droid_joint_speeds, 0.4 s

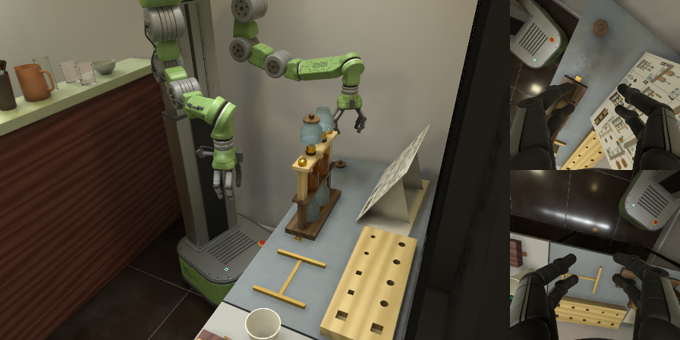R joints 15 -18 77 43 135 127 -3, 484 -307 235, 0 0 -100, -54 84 0, 53, tips 18 -35 146, 18 35 146, -18 35 146, -18 -35 146. L joints 14 -13 72 41 136 125 -10, 504 299 228, 1 0 -100, 67 74 0, 65, tips 19 40 146, 18 -41 147, -18 -41 147, -18 41 146. Torso joints 823. Base. Camera 1270 -898 878, -64 57 -51, 69 72 -6

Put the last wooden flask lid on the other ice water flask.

[0.00, 0.00, 0.00, 0.00, 0.00, 0.00, 0.00, 0.58, 0.000, 0.000, 0.000, 0.000, 0.000, 0.000, 0.000, 0.000, 0.000, 0.000, 0.000, 0.000, 0.31, -0.04, -0.44, 0.10, 0.32, -0.57, 0.01, 0.48, 0.000, 0.000, 0.000, 0.000, 0.000, 0.000, 0.000, 0.000, 0.000, 0.000, 0.000, 0.000, 0.000, 0.000, 0.000, 0.000]
